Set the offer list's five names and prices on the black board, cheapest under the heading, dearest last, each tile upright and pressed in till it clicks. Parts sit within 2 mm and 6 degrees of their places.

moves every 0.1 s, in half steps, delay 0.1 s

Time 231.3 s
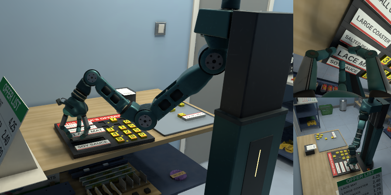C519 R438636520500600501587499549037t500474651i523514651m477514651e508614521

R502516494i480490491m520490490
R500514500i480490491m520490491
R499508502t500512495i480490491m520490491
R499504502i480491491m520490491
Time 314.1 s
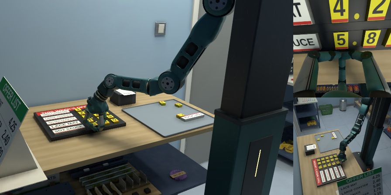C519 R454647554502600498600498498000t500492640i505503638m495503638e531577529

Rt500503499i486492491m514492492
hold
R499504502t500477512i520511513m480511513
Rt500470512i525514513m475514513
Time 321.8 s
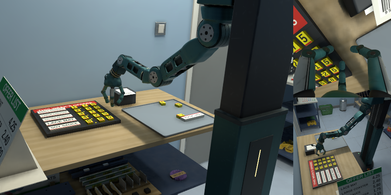C519 R464637622500600500588500453051t500465652i529517652m471517652e522584564

hold
hold
hold
hold
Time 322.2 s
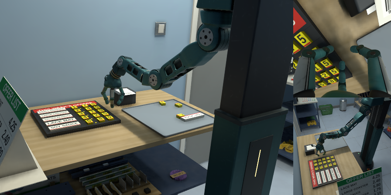C519 R464637622500600500588500453051t500465652i529517652m471517652e522585564

R500520500
R502538501498500499500
R503542499
R500536500
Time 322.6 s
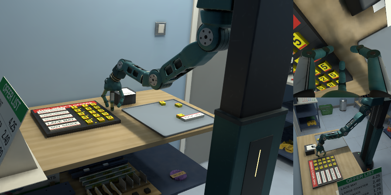C519 R464643622500600500588499453051t500465652i529517652m471517652e522585564

R495526496
R491510495
R486502491
R479502488
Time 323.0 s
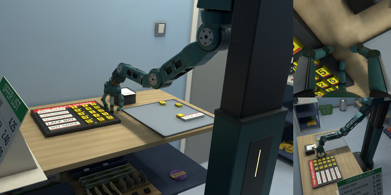C519 R464647622501600500589499454050t500465652i529517652m472516652e522584564

R474502484m497502501
R469504482
R464504478t500500501m494503502
R457504473t500499501m493504502
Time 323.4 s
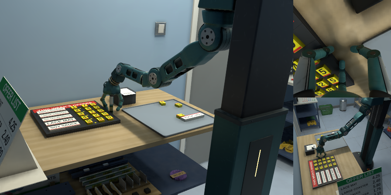C519 R463646621501600500589499454047t500467652i529517652m475514651e520583564

R450506468499502502500t500498501m492505503
R442506461t500496501m490506503
R439508457t500494501m488507503
R440510456t500493502m486508504
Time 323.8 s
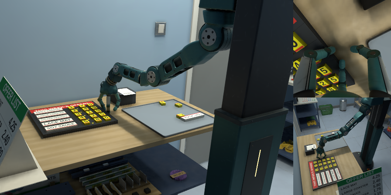C519 R458646619501600500589499454043t500471651i529517652m477513651e517581563

R444510457t500491502m484509504
R447510458t500490502m483510504
R454510463t500489502m481511504
R455510466t500488503m480512504
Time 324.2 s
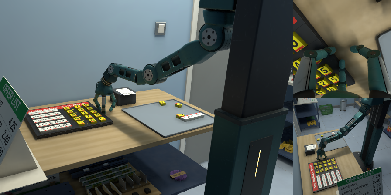C519 R453645616501600500589499454043t500471651i529517652m477513651e514579562

R457510466t500487503m478512504
Rt500486503m477513504
R471510474t500485503m476514504
R482506480t500484503m475515504
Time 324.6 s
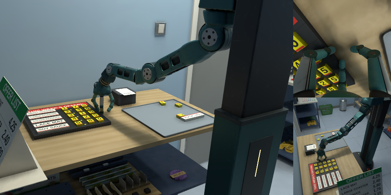C519 R451645615500600500589500454045t500470652i529517652m476514651e513578562

R487494482t500484502m474515503
R491480486t500486502
R489462489t500490501
R488450491t500499499i496498499m497502499
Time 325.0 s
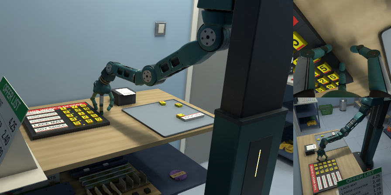C519 R451641614500600500589500454066t500457654i529517652m459524655e514580561

R492464493t500523493i478487491m530483490
R502488501t500543482i460477474m555468471
R505500504500502500500t500548471i454474456m557467451
R505500504t500486506i521512509m485509507
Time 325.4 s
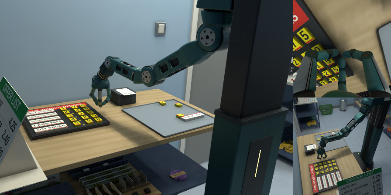C519 R450637613500600500589500454000t500492640i504502639m493504640e514580560

hold
R499500497
hold
R499500497
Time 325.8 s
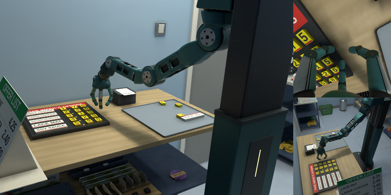C519 R450637614500600500588500453049t500466653i528516652m472516652e514581560

hold
hold
R490492492500494500500t500502500i499499500m501499500
R479484481501486498500t500514496i485491494m516491494
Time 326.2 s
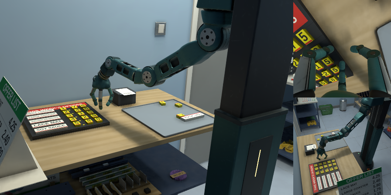C519 R450636613500600500589500454051t500466653i529517652m471517653e514580560

R468474466501478498500t500503500i498499500m502499500
R457466451503472499500t500506498i493496498m508496498
R445454436503464499500t500497502i504502503m496502503
R437446424503456499500t500498501
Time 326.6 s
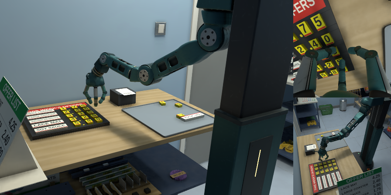C519 R442630605501600501595499470035t500474651i522513651m478513651e511579558

R432440414504450501500m496502501
R434436408504448501500m498501500
R438434405503450503500
R438434405505450504500
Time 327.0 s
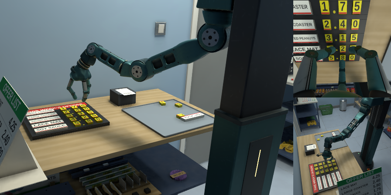C519 R426615584499600505599501512041t500471652i525514653m475515652e500571551

R443436403506448507500
R448436401507448509500
R451434400507448509500
R453434399508448512500
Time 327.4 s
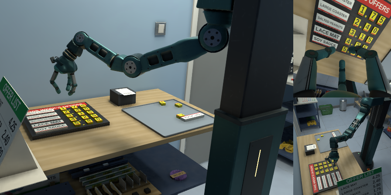C519 R413601563490599509587504549041t500471652i525514653m475515652e492565542

R458436396508448514500
R464440394509448516500
R467440391510448519500
R469442390510448519500
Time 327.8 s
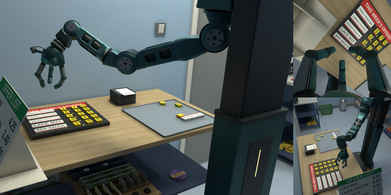C519 R404587539474596510560508580041t500471652i525514653m475515652e487561533

R473446387509448521500
R476454384510448523500
R480472390510452523500
R482488401509458523500
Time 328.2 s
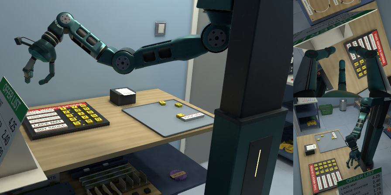C519 R397577515456590505524507597041t500471652i525514653m475515652e485558522

R485500417507466520500
R486508435507474515500
R490508453505482510500
R494506470502488507500
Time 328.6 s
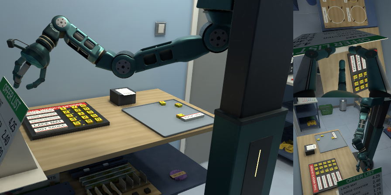C519 R394578499445584499503503600041t500471652i525514653m475515652e485560516

R497502486
hold
R500500500500500500500
hold
R500502500
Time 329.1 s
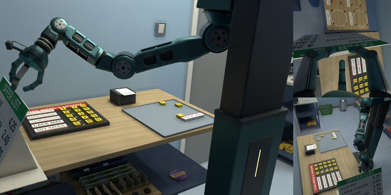C519 R393578497444583498501503600041t500471652i525514653m475515652e485560515

R488512498
R476522495
R470532495
R471538497
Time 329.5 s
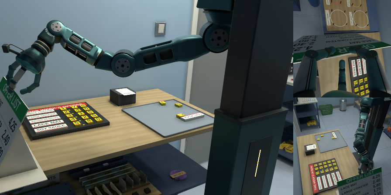C519 R389583497444583498501503600041t500471652i525514653m475515652e484557514

R477534498
R481528499
R487520499
R494512500
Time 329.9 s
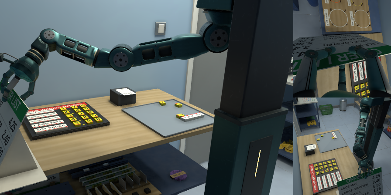C519 R385589496444583498501503600041t500471652i525514653m475515652e482552514

R496504500
hold
R500498500
hold
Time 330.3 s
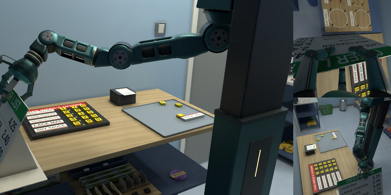C519 R384590496444583498501503600041t500471652i525514653m475515652e482551514

Rt500503500i497498500m502499500
Rt500505500i495497500m504498500
Rt500505500
Rt500505500i495497500m504498500
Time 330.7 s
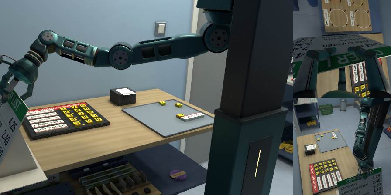C519 R384590496444583498501503600033t500475652i521512653m478513652e482552514

Rt500505500i495497500m504498500
Rt500505500i495497500m504498500
Rt500505500i495497500m504498500
Rt500505500i495497500m504498500
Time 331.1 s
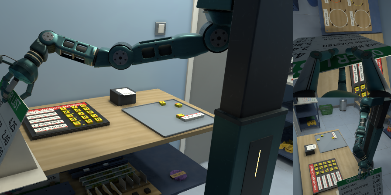C519 R384590496444583498501503600022t500481652i516509653m482511652e482552514

Rt500505500i495497500m504498500
Rt500505500i495497500m504497500
Rt500505500i495497499m504497500
Rt500505500i495497499m501500500
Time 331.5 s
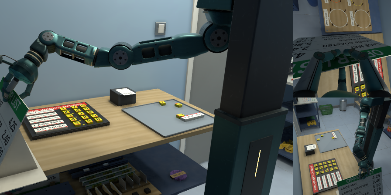C519 R384590496444583498501503600010t500488652i510506653m485508653e482552514

Rt500505500i495497500
Rt500505500i496498500
Ri498499500m502499499
R500500500t500503498i496498497m506496498
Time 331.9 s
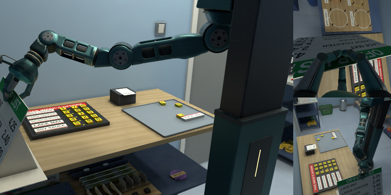C519 R384590496444583498501503600006t500492653i507504653m485509653e482552514

Rm506497497
R504492501500502500500t500504498i494497497m507496498
R506482502t500511495i486492492m513492493
R504466501t500522486i473484478m526485481
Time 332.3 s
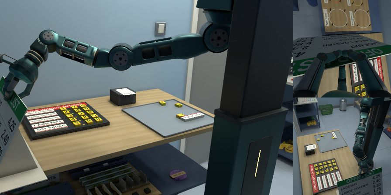C519 R385588497444583499502503600001t500493653i506503653m489506652e482553514

R502452501t500525483i469482473m530483476
R504436501t500528479i465480466m533481471
R508430501502504501500t500532475i462478459m536479465
R518442503502514501500t500535470i459476451m539477458
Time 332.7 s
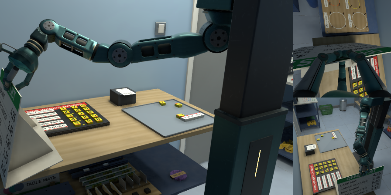C519 R385579497444583499502502600000t500494652i505503652m491505651e482550514

R528462504500524500500t500538466i457475444m542476452
R536484505500530500500t500540461i455474436m544475445
R540494507499532502500
R542498508499532502500i455474437
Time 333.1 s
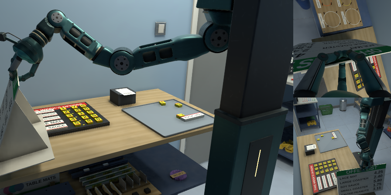C519 R393572498445583511523502597000t500495651i505503652m491505650e485560511

R539496509500532500500
R539498509500532500500
R538498506500532500500m543475446
R538498506500532500500
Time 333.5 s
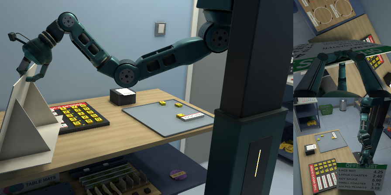C519 R401572500449583524546503589000t500495651i505503652m491505650e488568507

R540496507500532500500
R541498509500532500500
R539498509502532501500
R539498509502532501500
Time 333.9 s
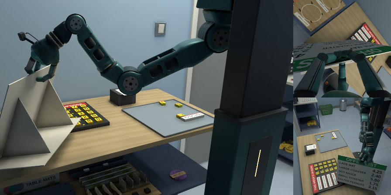C519 R410572502456583535566503575000t500495651i505503652m491505650e492573502

R540498507500532500500
R540498507500532500500m543475447
R540498507501532498500
R541498509501532498500
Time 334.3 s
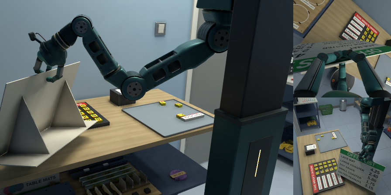C519 R419572504466583544582503558000t500495651i505503652m491505650e494575498

R541498509502532501500
R539498509502532501500
R540498507500532500500t500540461
R542498508500532500500
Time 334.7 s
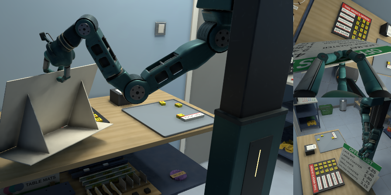C519 R428572506478583551593503536000t500495651i505503652m491505650e496577494

R542498508500532500500
R540498507501532498500
R539500509503532499500
R540506507502530501500m543475448
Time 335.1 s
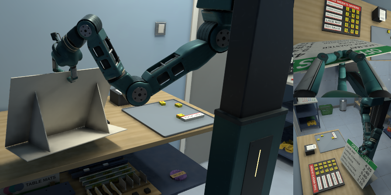C519 R437572508491583555599502513000t500495651i505503652m491505650e497578491

R538516506500528500500
R526538506500520500500
R512556502500510500500
R504560501
